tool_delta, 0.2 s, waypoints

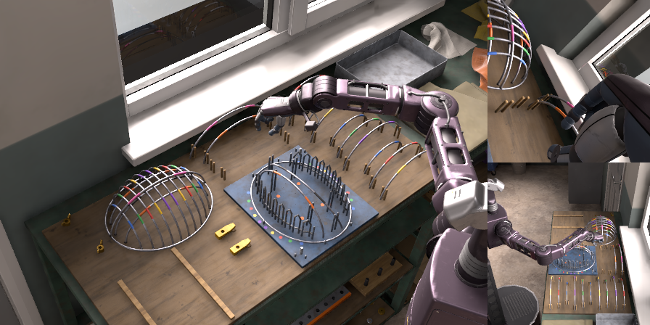R 89 1108 1155, -23 97 9, -95 -24 19, 11, tips 12 21 105, 13 54 105, 6 36 63, -8 34 55, -18 32 50. Base. Camera 1269, 2 73 68, 100 -3 0

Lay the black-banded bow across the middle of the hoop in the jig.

R532467489501508472496t501504499i501494499m500500500r500500500l501501499 B500499500
